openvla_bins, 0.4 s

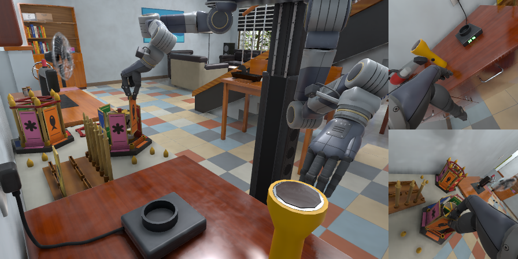R -232 -124 875, -9 92 39, -94 -21 27, 0, tips 14 38 125, 23 50 126, 6 55 125, -10 43 56, -22 42 51. L 264 110 507, -1 93 37, 78 -23 59, 96, tips 15 12 123, 21 -106 124, 4 -106 125, -13 -107 122, -28 -104 102. Base. Camera 1181, 1 -93 -37

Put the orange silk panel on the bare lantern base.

127 145 161 129 137 130 0 128 128 128 128 128 128 128 128 128 128 128 128 128 128 128 128 128 128 128 128 128 255 128 128 128 128 128 128 128 128 128 128 128 128 128 128 128 128 128 128
